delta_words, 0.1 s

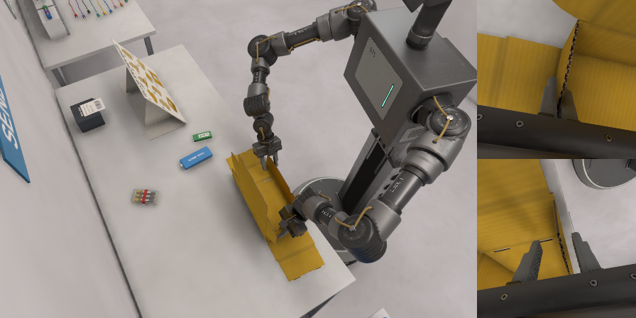R 133 1243 773, 17 91 -38, 91 0 40, 45. L 160 1265 480, -39 91 -17, -40 0 92, 2. Base. Camera 1289, 0 84 54, 100 0 0

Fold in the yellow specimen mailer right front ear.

R left 30 up 3 away 18 tipnear 3 tipright 2 L left 1 down 6 near 1 tipaway 0 close 2 B500500500
